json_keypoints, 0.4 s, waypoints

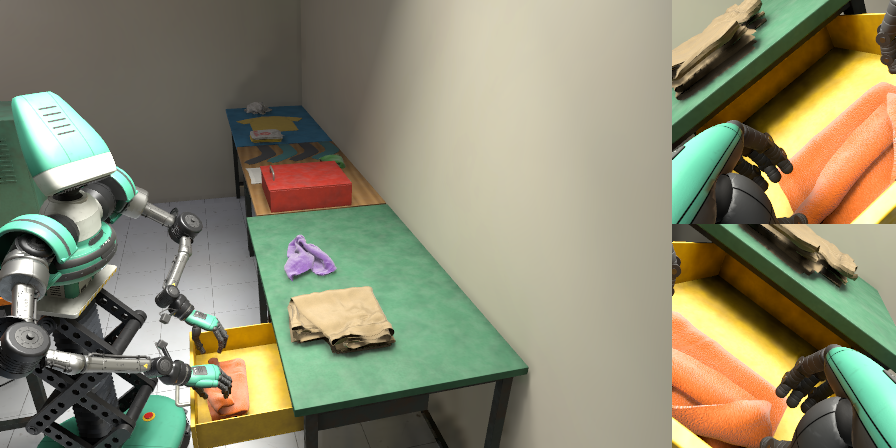R 475 -212 745, 12 20 -97, 88 44 20, 38, tips 15 20 124, 21 74 125, 4 71 125, -13 73 122, -28 73 109. L 417 -29 744, 14 -12 -98, -99 -6 -14, 39, tips 15 -19 124, 21 -73 125, 4 -73 125, -12 -70 122, -28 -74 110. Base. Camera 875 -1353 1841, -4 90 -43, 100 5 1
{"right": {"points": [461.2, -236.3, 861.6, 450.1, -225.0, 739.3, 500.7, -199.9, 750.6], "thumb": [15.1, 19.9, 124.4], "index": [20.5, 73.8, 125.2], "middle": [4.2, 71.1, 124.7], "ring": [-13.1, 72.8, 121.8], "little": [-28.0, 73.0, 109.3]}, "left": {"points": [400.1, -14.0, 861.9, 388.2, -30.4, 740.0, 446.1, -26.7, 748.0], "thumb": [14.6, -19.4, 124.1], "index": [21.1, -73.4, 125.3], "middle": [4.2, -72.8, 125.1], "ring": [-12.5, -69.8, 121.8], "little": [-27.8, -73.7, 109.9]}, "base": [0.0, 0.0, 0.000]}

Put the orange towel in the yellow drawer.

{"right": {"points": [471.1, -229.2, 888.9, 445.6, -224.7, 768.1, 498.0, -199.1, 772.1], "thumb": [15.2, 19.8, 124.4], "index": [21.2, 73.7, 125.0], "middle": [4.5, 73.7, 124.9], "ring": [-12.7, 73.7, 121.8], "little": [-27.3, 75.7, 108.7]}, "left": {"points": [409.7, -17.1, 887.6, 387.8, -33.9, 767.2, 446.3, -30.2, 770.3], "thumb": [14.9, -19.6, 124.5], "index": [21.0, -73.5, 125.6], "middle": [4.1, -74.4, 125.1], "ring": [-12.7, -73.7, 121.5], "little": [-27.6, -75.7, 109.3]}, "base": [0.0, 0.2, 0.000]}
